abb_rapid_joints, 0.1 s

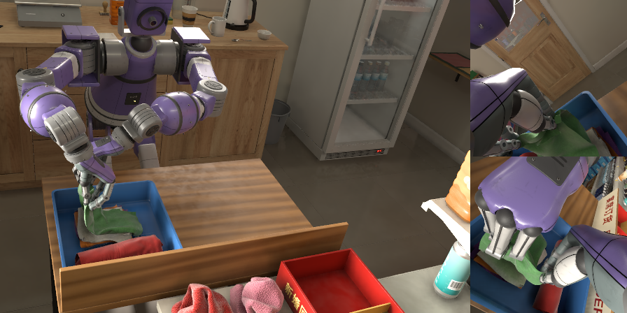R joints 127 33 -84 47 109 -88 -77, 643 -245 151, 9 -24 -97, 1 97 -24, 0, tips 15 40 125, 19 53 126, 4 49 126, -13 47 122. L joints 120 -3 -84 60 108 -48 -37, 553 -243 152, 11 -24 -96, 1 97 -24, 0, tips 12 -37 125, 17 -50 125, 4 -52 126, -12 -47 122. Torso joints 339. Base. Camera 1634 -404 927, -75 41 -52, 39 91 16
T_ROB_R: MoveAbsJ [126.6,33.4,-84.1,47.1,108.5,-88.3,-76.8], vmax, fine, tool0;
T_ROB_R: g_MoveTo 0.0;
T_ROB_R: Set_thumb [15.0,39.6,125.3];
T_ROB_R: Set_index [19.5,52.6,126.2];
T_ROB_R: Set_middle [4.2,49.0,126.2];
T_ROB_R: Set_ring [-12.9,46.7,121.9];
T_ROB_L: MoveAbsJ [120.5,-2.9,-83.6,60.3,107.6,-47.6,-37.2], vmax, fine, tool0;
T_ROB_L: g_MoveTo 0.0;
T_ROB_L: Set_thumb [11.8,-36.7,125.4];
T_ROB_L: Set_index [17.0,-50.4,125.4];
T_ROB_L: Set_middle [4.2,-51.9,126.0];
T_ROB_L: Set_ring [-12.4,-47.2,121.7];
Set_torso [339.3];
Set_base [0.0,0.0,0.0];

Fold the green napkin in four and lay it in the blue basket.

T_ROB_R: MoveAbsJ [125.5,34.3,-84.2,47.7,108.4,-87.3,-77.5], vmax, fine, tool0;
T_ROB_R: Set_thumb [17.2,63.2,115.6];
T_ROB_R: Set_index [19.5,38.0,120.8];
T_ROB_R: Set_middle [4.8,41.0,122.1];
T_ROB_R: Set_ring [-12.8,47.4,121.1];
T_ROB_L: MoveAbsJ [120.0,-3.9,-85.1,59.2,108.4,-46.2,-38.1], vmax, fine, tool0;
T_ROB_L: Set_thumb [17.2,-63.0,115.1];
T_ROB_L: Set_index [19.2,-36.4,119.7];
T_ROB_L: Set_middle [4.7,-43.5,121.9];
T_ROB_L: Set_ring [-12.4,-47.1,121.7];
Set_base [0.0,0.1,0.0];
